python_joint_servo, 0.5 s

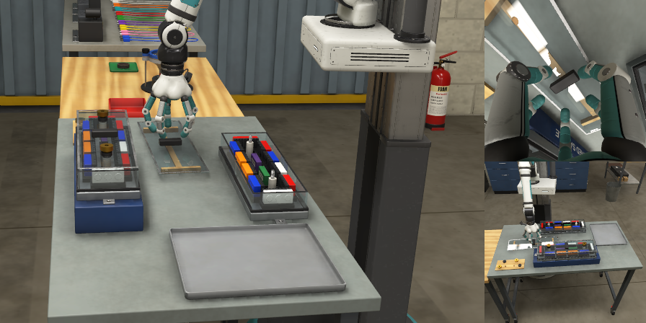R joints -7 45 113 0 22 -92, 524 57 915, 0 0 -100, -16 99 0, 75, tips 0 -46 147, 42 -14 147, 27 37 147, -27 37 147, -43 -14 147. Torso joints 836. Base. Camera 567 2098 1583, -11 -93 -35, -99 10 5
arm.servo_j([-0.120, 0.779, 1.973, 0.005, 0.388, -1.613])
arm.gripper.move(0.075)
arm.move_thumb(0.000, -0.046, 0.147)
arm.move_index(0.042, -0.014, 0.147)
arm.move_middle(0.027, 0.037, 0.147)
arm.move_ring(-0.027, 0.037, 0.147)
arm.move_little(-0.043, -0.014, 0.147)
torso.move(0.836)
base.move(0.000, 0.000, 0.000)

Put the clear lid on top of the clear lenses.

arm.servo_j([-0.122, 0.808, 1.962, 0.004, 0.369, -1.610])
arm.move_index(0.043, -0.014, 0.147)
